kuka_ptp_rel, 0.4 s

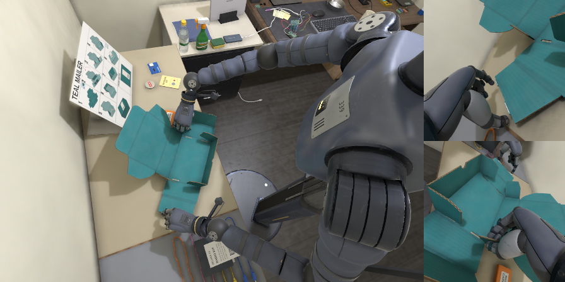R joints 43 19 -67 58 88 -57 -84, 510 -55 887, 6 1 -100, -20 98 0, 4, tips 15 35 124, 21 53 125, 4 54 125, -12 55 121, -27 53 109. L joints -28 18 -3 98 -25 -19 33, 384 324 854, 30 20 -93, -95 5 -30, 49, tips 15 -4 124, 15 -91 125, 6 -44 74, -10 -40 66, -22 -39 60. Torso joints 922. Base. Camera 313 380 1747, 6 -44 -90, -92 -38 12

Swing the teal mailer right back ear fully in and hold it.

R: PTP_REL {A1 0.01, A2 -0.02, A3 0.02, A4 -0.07, A5 0.03, A6 -0.02, A7 -0.06}
R: GRIP(0.0)
R: SET_thumb({thumb_x 4.6, thumb_y 36.1, thumb_z -17.0})
R: SET_index({index_x -0.9, index_y -15.7, index_z -8.8})
R: SET_middle({middle_x 0.4, middle_y -11.6, middle_z -5.1})
R: SET_ring({ring_x 0.9, ring_y -4.7, ring_z -1.7})
R: SET_little({little_x 0.0, little_y -3.0, little_z 0.1})
L: GRIP(48.9)
